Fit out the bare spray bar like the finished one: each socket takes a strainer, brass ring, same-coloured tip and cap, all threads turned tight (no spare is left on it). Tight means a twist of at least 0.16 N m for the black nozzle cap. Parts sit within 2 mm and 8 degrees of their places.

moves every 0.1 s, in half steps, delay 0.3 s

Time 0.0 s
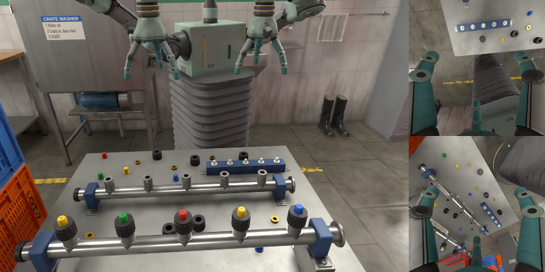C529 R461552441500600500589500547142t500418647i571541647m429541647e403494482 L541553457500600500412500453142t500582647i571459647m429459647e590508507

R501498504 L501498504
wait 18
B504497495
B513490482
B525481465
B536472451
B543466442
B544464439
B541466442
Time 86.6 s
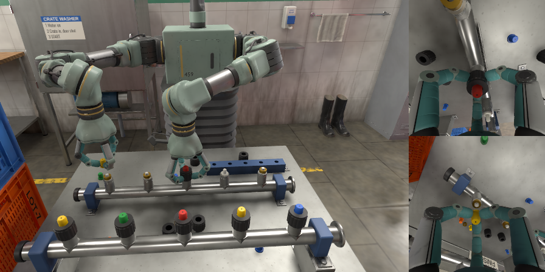C529 R430603393500600500598500521014t500483633i512507633m487507633e384550447 L484616396500600500493500600029t500524632i519488632m481490632e540541437

hold
hold
hold
hold
hold
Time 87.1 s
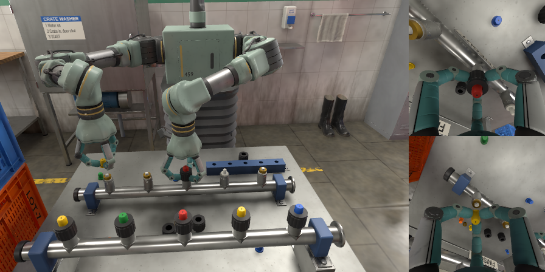C529 R430603393500600500598500521014t500483633i512507633m486507633e384550447 L484616396500600500519500598029t500524632i519488632m481490633e540541438

hold
hold
L501494504
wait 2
R502516506 Lt500498499i496502498m504501498
R502534506 Lt500500499i499500500m501500500
R502544506 Lt500502500i501499500m499499500
R502540506 L501496504t500503500i503499500m498499500
R503530503 L501496504500498500500t500504500i504498499m497498499
R503522503 L501498504500492500500m497498499
R503512501 L503498503500470500500
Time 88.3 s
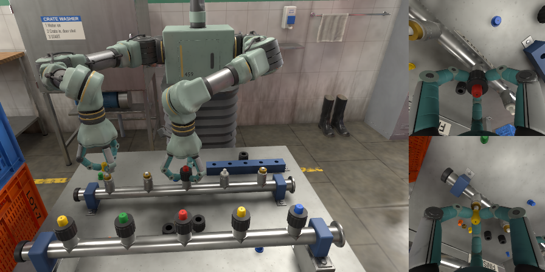C529 R430608393500600500598500521014t500483633i512507633m486507633e384553447 L484616396500600500519500598034t500526632i520487633m479488633e540541438

L503498503500442500500i502499500m498498500
L503498503500404500500
L503498503500372500500
L503498503500352500500t500500501
L501498504500342500500
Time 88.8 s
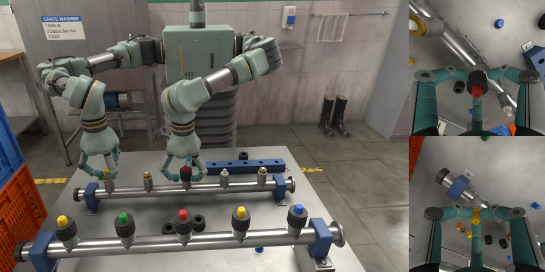C529 R430612393500600500598500521014t500483633i512507633m486507633e384555447 L484616396500600500501500600041t500529632i524486632m476486633e540541438

L501498504500338500500
L501498504498338501500
L503498503498338501500
L503498503500338500500
L503496503500338500500
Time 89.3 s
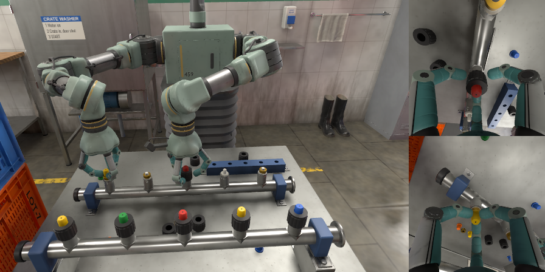C529 R430612393500600500598500521014t500483633i512507633m486507633e384555447 L484616396500600500412500547042t500529633i524485632m475486633e540542437

L501496504500336500500e497522499
L501496502500336500500
L501498504500336500500
L501498502500338500500
L501498504498338501500
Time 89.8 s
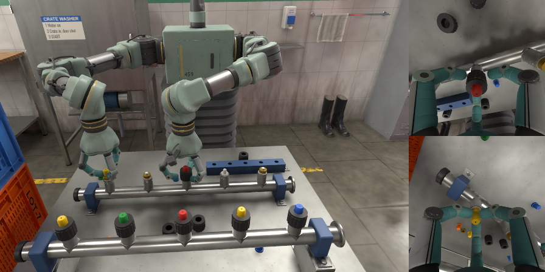C529 R430612393500600500598500521014t500483633i512507633m486507633e384555447 L484616397500600500417500444042t500529633i524485632m475486633e541545437

L501498504500338500500
L501498504500338500500
L503498503500338500500
L503496501500336500500
L503498503500336500500
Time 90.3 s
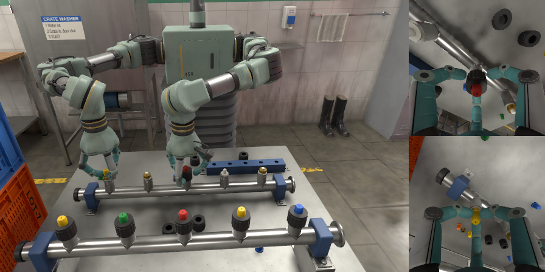C529 R430612393500600500598500521014t500483633i512507633m486507633e384555447 L484616397500600500510500401042t500529633i524485632m475486633e542548437

Re505502496 L501498504500340500500e494530500
L501498504500356500500
L501496502500380500500
L503498501500420500500
Rt500509494i490493492m511493493 L503498503500456500500
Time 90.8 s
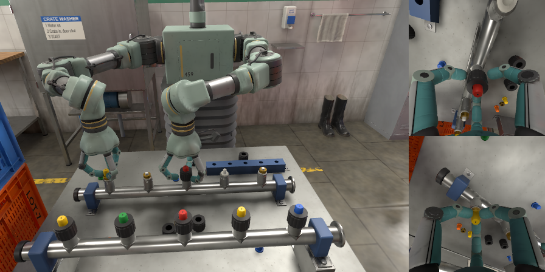C529 R430612393500600500598500521014t500483633i512507633m486507633e384555447 L484616397500600500592500461042t500529633i524485632m475486633e542552437

hold
hold
hold
hold
hold
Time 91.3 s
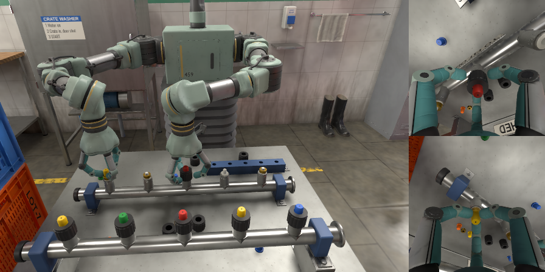C529 R430612393500600500598500521014t500483633i512507633m486507633e384555447 L484616397500600500600500495042t500529633i524485632m475486633e542553437

hold
L503498501
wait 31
Ri490492492m511494492
hold
hold
hold
Rt500505497i494495496m507496496 Lt500494500i497503501m504503500
Rt500501499i499499499m501499499 L501498502500502500500
Rt500499500i501501500m499501500 L501498502500512500500i496503500m504503500
Rt500497500i502501500m498501500 L501498504500524500500t500499500i495503500m505502500
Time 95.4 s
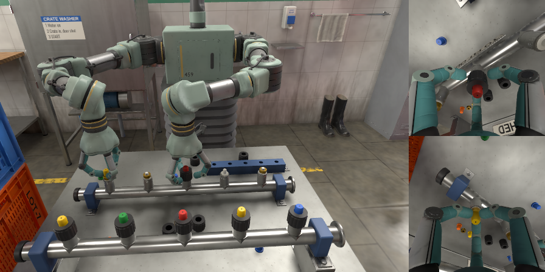C529 R430612393500600500598500521014t500483633i512506633m486507633e384555447 L484616397500600500600500495040t500528633i524486632m476486633e542553437

Rt500496500i504502500m496502500 L501496504500546500500t500502500i495503500m505502500
R501494502t500493500i507504500m494504500 L501496504500568500500t500501499i499500499m501500499
R501476504t500493500i509506500m492505500 L503496503500596500500t500497498i496502497m505502497
R502452506m494504500 L503498503500620500500t500493496i493505494m508504494
R495422516 L503496503500636500500t500491496i490507493m511506493
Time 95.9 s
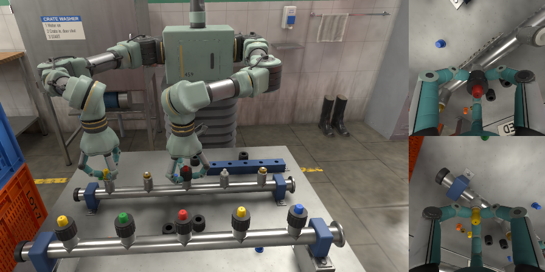C529 R430612393500600500598500521020t500480633i514508633m484508633e384555447 L484616397500600501598500481031t500526633i519489634m480489634e542552437

R483410533 L503496503498646501500
R459450563 L503496503498648501500t500493497
R439508593 L503496503500650500500i491507494
R428570609 L503496503500650500500
R428606609 L503496503500650500500
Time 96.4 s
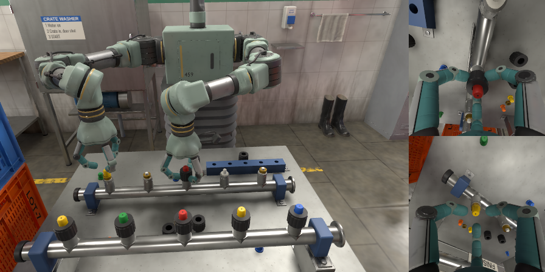C529 R427600397500600500598500522036t500474633i523513633m477512633e381549450 L484617397501600500544500410029t500524632i519488632m481489632e542549437

R437620600 L503496503501650502500
R446616588 L503496501501650502500
R458598572 L503496501500650500500
R467578555 L503496501500648500500
R479548534 L503496501500648500500
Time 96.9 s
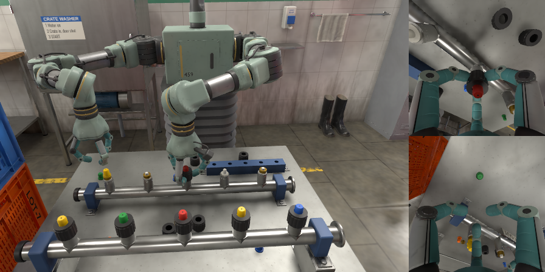C529 R415616415500600500598500521036t500474633i523513633m477512633e365559467 L484617397500600500457500410029t500524632i519489632m481489632e542546437

L503496501500650500500
L503496501500650500500
R501500504 L501496502500650500500i492510494
L501496502500650500500
L501496502500648500500
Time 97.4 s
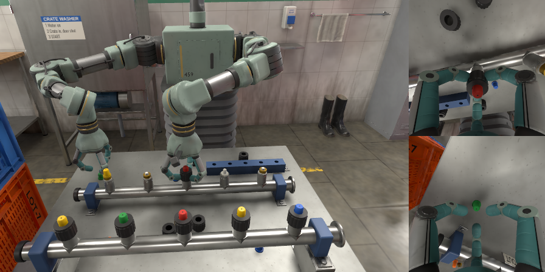C529 R409629423500600500598500521036t500474633i523513633m477512633e361563473 L485617396500600500400500496029t500524632i518488632m481490632e541543437

L501496502500634500500
L501496502500612500500i495513494m512501494
L501496504500574500500m514499494
L501496504500542500500i496515494m515496494
hold
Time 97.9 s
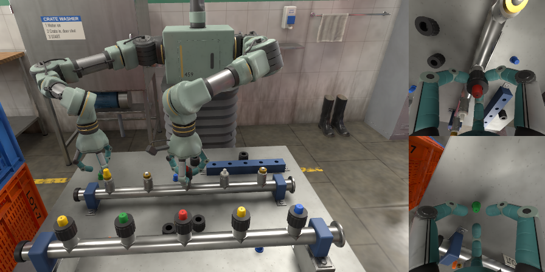C529 R409629423500600500598500521036t500474633i523513633m477512633e361563474 L484617396500600500437500577030t500524632i516485632m478496632e540541438

Li496517493m514496494
L499498504m510500495
hold
hold
hold
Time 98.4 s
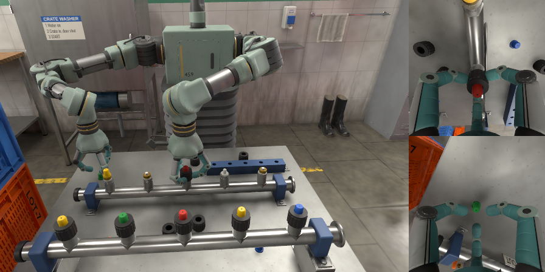C529 R409629423500600500598500521036t500474633i523513633m477512633e361563473 L485617396500600500451500587029t500524632i518487632m482490631e540541438

L501498504500520500500
L501498504500540500500i493509494m511502495
L501498504500556500500
L501498504500560500500
L501498504500546500500
L501498504500530500500
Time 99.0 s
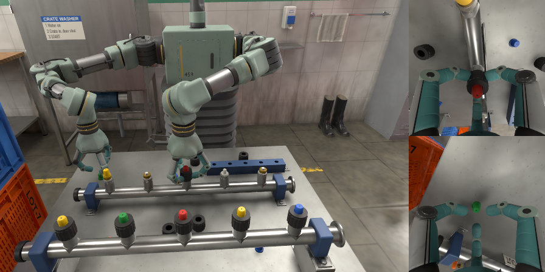C529 R409629423500600500598500521036t500474633i523513633m477512633e361563474 L485617396500600500461500592029t500524632i519490632m480491632e540541438

Li494513494m514499494
hold
hold
Lm513498494
Lt500495497i493507495m508501496
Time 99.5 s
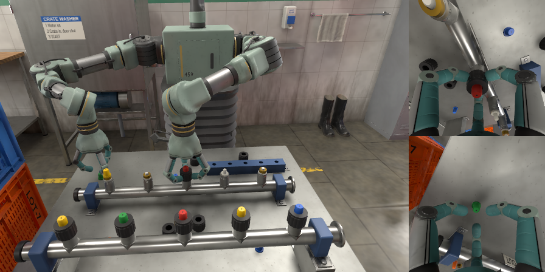C529 R409629423500600500598500521036t500474633i523513633m477512633e361563473 L485617396500600500484500599030t500524632i519488632m480492632e540540438

Lt500498499i498504499m504499499
L501498504500500500500t500501500i501500500m499500500
Lt500502500i502500500m499499500
Lt500503500i504499500m498498500
Lt500504500i504499500m497497500
L501494502i505499500m496494500
L503476501m497494500
L503450503m499496500
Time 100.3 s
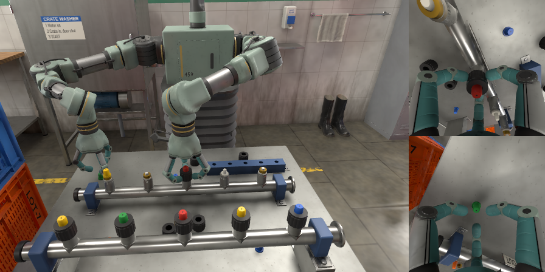C529 R409629423500600500598500521036t500474633i523513633m477512633e361563474 L484617396500600500485500599035t500527632i521486632m477492632e540540438

L502414506
L497394516e501444510
L482412548
L465456582
L456526604
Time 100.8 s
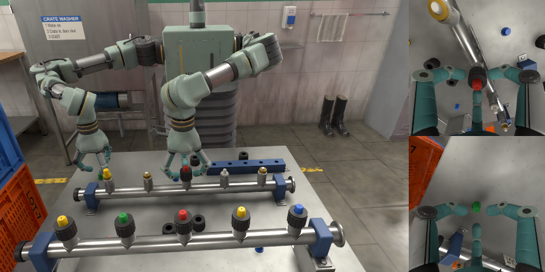C529 R409629423500600500598500521036t500474633i523513633m477512633e361563473 L484609396500600500484500599043t500529632i525485632m474486632e540534439

L454584605
L459622595
L467632575
L478616555
L487594538
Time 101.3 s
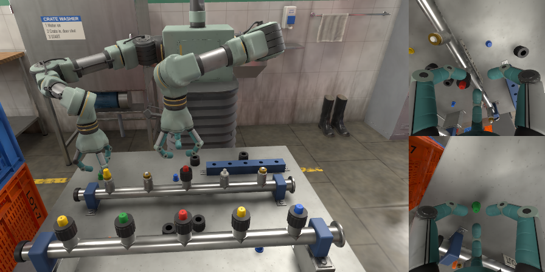C529 R409629423500600500598500521036t500474633i523513633m477512633e361563473 L477608411501600500484500599043t500529632i525485632m474486632e540535438

L495560523
hold
hold
hold
hold
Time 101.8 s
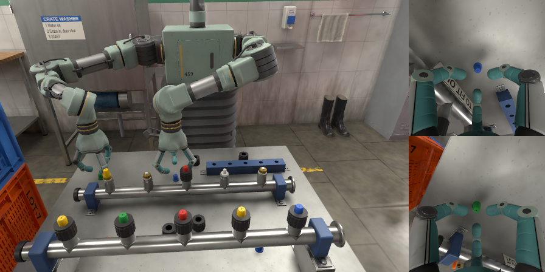C529 R409629423500600500598500521036t500474633i523513633m477512633e361563473 L473628420500600500484500599043t500529632i525485632m474486632e538546437

hold
R501522502t500506500i495497500m505498500 L502522499t500494500i496503500m504502500
R501544502 L502544499
R501552504m505498500 L503552501
R503542503t500504500i495497500m505497500 L501542502t500497500i496502500m504502500
R503524503i495497500m505497500 L501524502t500498500i496502500m504502500
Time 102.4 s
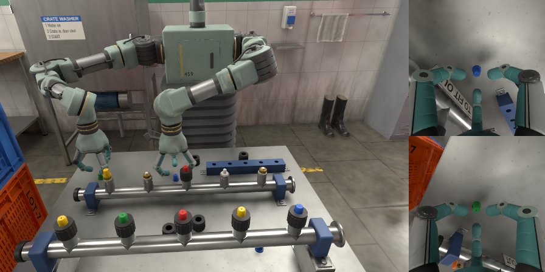C529 R409630423500600500598500521032t500476633i521512633m479512633e361564473 L473630420500600500484500599039t500527632i524486632m476487632e537548437

Rt500503500i495497500m505497500 Lt500497500i496502500
Rt500504500i495497500m505497500 Lt500497500i496502500m504502500
Rt500504500i495497500m505497500 Lt500497500i496502500m504502500
Rt500505500i495497500m505497500 Lt500497500i496502500
R503496501t500501498i497498497m503498497 Lt500496500i496502500m504502500
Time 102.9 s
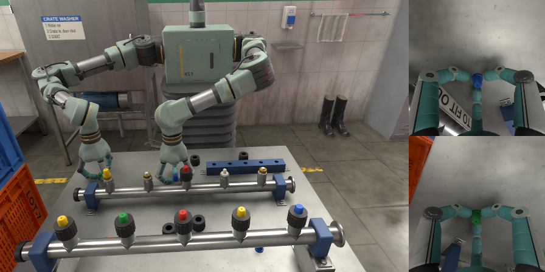C529 R409637423500600500598500521016t500483633i513508633m487508633e361567473 L473638420500600500484500599026t500521633i518490632m482490632e536552437

R504482499t500504496i493496494m507496494 Lt500496500i496502500m504502500
R511466494t500507494i489493490m511493490 L501494502t500496500i496502500m504502500
R532444483t500508495i488493491 L503478503t500496500i496503500m504502500
R559430469 L507456502t500500499i499501499m501501499
R586422454 L520426498500498500500t500497496i494504495m506503495
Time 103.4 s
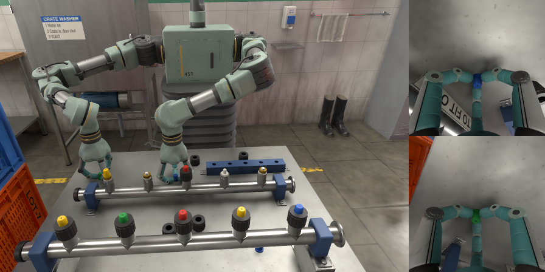C529 R409636423500600500598500521014t500483633i512507633m488507633e361566473 L473638420500600500484500599015t500516633i513492632m486492632e536552437

R605418441 L537404490500496500500t500495495i492505493m508505493
R615418434 L567392481i492504494m507504494
R623418431 L596390472501496502500t500494497m507504495
R625420431 L625400464500496500500
R625422431 L641414461500496500500e621450518
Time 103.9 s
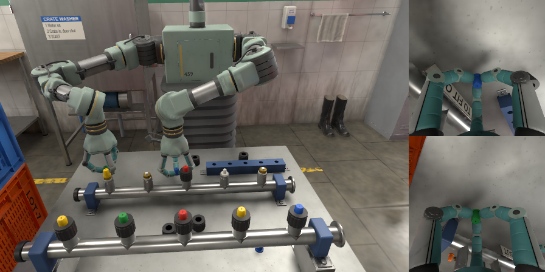C529 R422624415500600500598500521014t500483633i512507633m488507633e371562459 L476627419500600500483500599015t500516632i513493633m487493632e542543437

R620428435 L652430458500494500500e623462524
R609434440 L656444457
R589446451 L659454453500494500500
R569458461 L659462453
R545472477 L654470455500496500500
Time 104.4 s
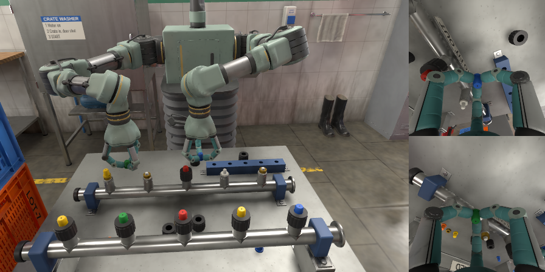C529 R446609401500600500598500521014t500483633i512507633m488507633e392555442 L500610412500600500481500598015t500516633i512493633m487492632e565532441

L642478459500496500500
L617484467
L591490475499496498500
L556492486
L529494493499498498500
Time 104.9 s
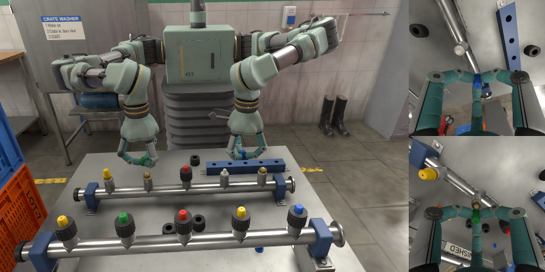C529 R457603395500600500598500521014t500483633i512507633m488507633e401551438 L530604402499600500478500597015t500516633i512493633m487492632e584529448

L512496498
hold
hold
hold
hold
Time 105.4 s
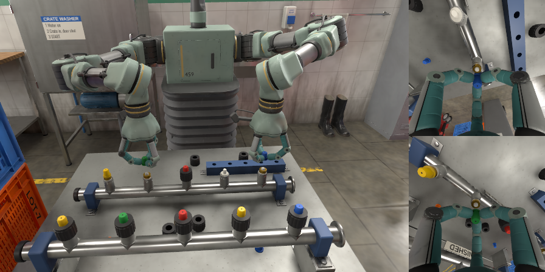C529 R457603395500600500598500521014t500483633i512507633m488507633e401551438 L539603400500600500476500597015t500516633i512493633m487492632e587529450

hold
R499498503 L499498503
R496498501 L497498503
hold
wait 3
R499498504 L499498503
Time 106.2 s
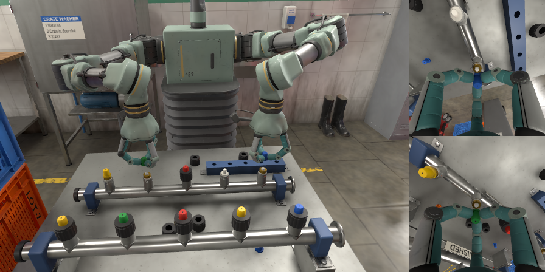C529 R457603395500600500598500521014t500483633i512507633m488507633e401551438 L539603400500600500476500597015t500516633i512493633m487492632e587529450

R494498506 L492498502 B501501502
R482498510500502500500 L482496502500502500500 B502503505
R469498514500504500500 L467496502500504500500 B503506509
R455498518500506500500 L455498504500506500500 B505508512
R443496525500508500500 L443498506500508500500 B506510516
R429496529500508500500 L432498505500510500500 B507512518
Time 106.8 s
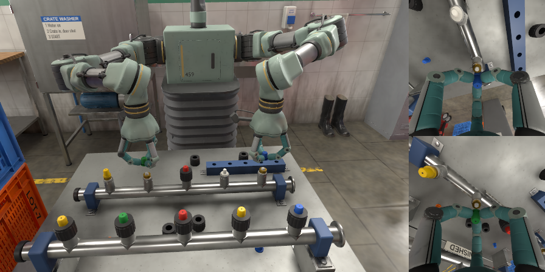C529 R457603395500600500598500522014t500483633i512507633m488507633e402551437 L540603400500600500476500597015t500516633i512493633m487492632e588529450

R420496534501510502500 L422498504501510502500 B508513520
R417496537501510502500 L418498505499510503500 B508513520
R415498536501512502500 L416498506498510501500 B508513520
R415498536500510500500 L418498505500510500500 B508513520
R420496534500510500500 L420496507500510500500 B507512519
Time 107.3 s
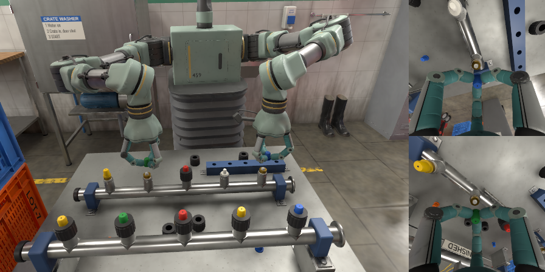C529 R460603394500600500597500523014t500483633i512507633m488507633e402551434 L542603399500600500475500597015t500516633i512493633m487492632e591528448

R428496531500508500500 L430498503500510500500 B506510516
R439496526500508500500 L439498505 B505508513
R450498522500506500500 L451496505498506501500 B504506510
R465498515i489492490m512493490 L466498505 B503504507
R480498510
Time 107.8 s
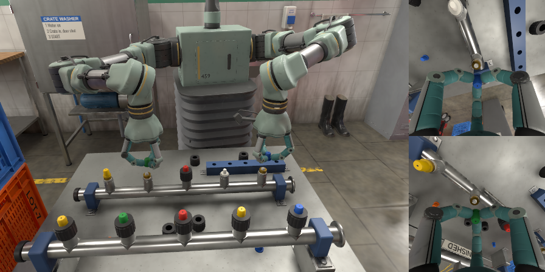C529 R459603394500600500597500522014t500483633i512507633m488507633e401552433 L541603399500600500475500597015t500516633i512493633m487492632e592529447

L492498502500502500500
hold
hold
hold
hold
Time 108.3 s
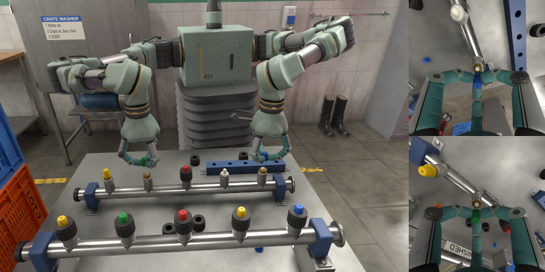C529 R457603394500600500598500522014t500483633i512507633m488507633e399552434 L539603399500600500476500597015t500516633i512493633m487492632e591529446

L503518503
L503534503
L502534506
hold
hold
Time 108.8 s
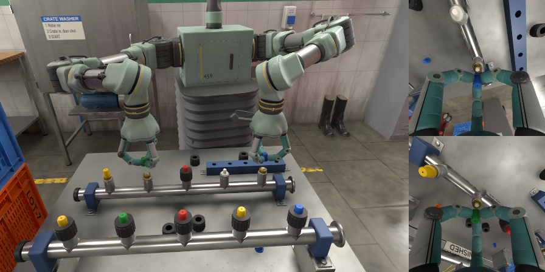C529 R457603394500600500598500522014t500483633i512507633m488507633e399552434 L539605399500600500476500597015t500516633i512493633m487492632e591530446

hold
hold
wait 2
L503498501
L504498501
hold
